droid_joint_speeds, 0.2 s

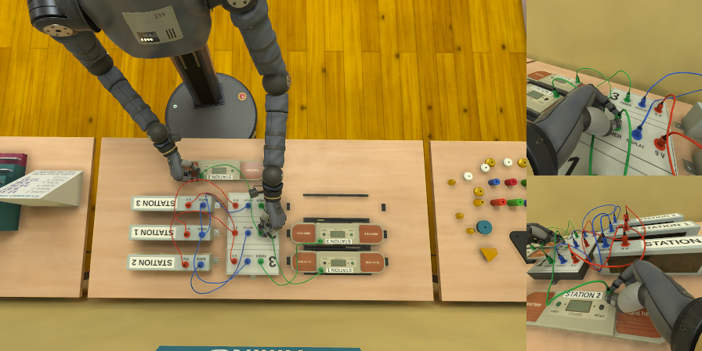R joints -11 11 -30 97 -14 -25 78, 440 -17 42, 28 66 -70, 94 -34 5, 0, tips 18 36 124, 17 55 126, 7 45 62, -10 44 56, -22 42 51. L joints 22 17 -24 64 13 -18 64, 685 192 81, 45 -54 -71, -85 -50 -17, 0, tips 14 -37 125, 16 -58 126, 7 -45 62, -10 -43 55, -22 -42 51. Torso joints 806. Base. Camera 663 196 1261, -15 3 -99, 16 99 0

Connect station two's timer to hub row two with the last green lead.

[0.00, 0.00, 0.00, 0.00, 0.00, 0.00, 0.00, 1.00, 0.000, 0.000, 0.000, 0.000, 0.000, 0.000, 0.000, 0.000, 0.000, 0.000, 0.000, 0.000, 0.000, 0.000, 0.000, 0.17, 0.15, -0.26, -0.08, 0.53, -0.20, 0.01, 1.00, 0.000, 0.000, 0.000, 0.000, 0.000, 0.000, 0.000, 0.000, 0.000, 0.000, 0.000, 0.000, 0.000, 0.000, 0.000, 0.000, 0.000, 0.000, 0.00]
